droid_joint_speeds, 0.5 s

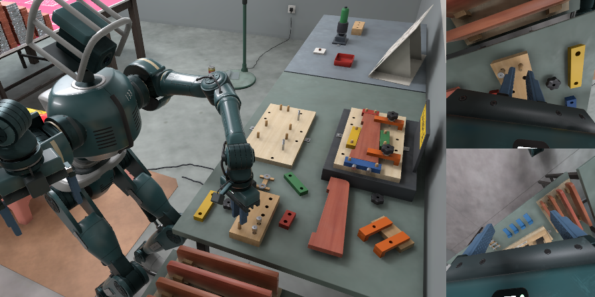R joints 159 66 -124 99 -60 115 -133, 350 -377 1087, 1 0 -100, 26 97 1, 110. L joints 103 0 -110 53 -67 83 -61, 560 -6 855, -1 0 -100, -94 34 1, 23. Torso joints 253. Base. Camera 926 -589 1605, -46 65 -60, 83 56 -3

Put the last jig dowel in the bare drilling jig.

[0.00, 0.00, 0.00, 0.00, 0.00, 0.00, 0.00, 0.00, -0.03, 0.01, -0.02, 0.05, -0.03, -0.06, 0.03, 0.79, 0.000, 0.000, 0.000, 0.000]
